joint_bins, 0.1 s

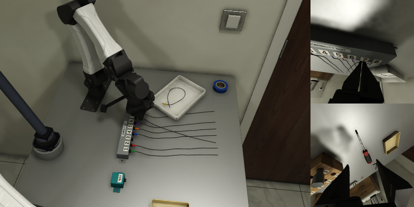R joints -20 -4 111 55 66 -7, 346 -338 118, 40 28 -87, 10 93 34, 75. L joints 32 -20 145 31 109 37, 274 203 25, 50 8 -86, -15 99 0, 4. Camera 486 -525 948, -14 65 -74, 97 24 3

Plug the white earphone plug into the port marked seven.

128 128 128 128 128 128 255 128 128 128 128 128 128 60
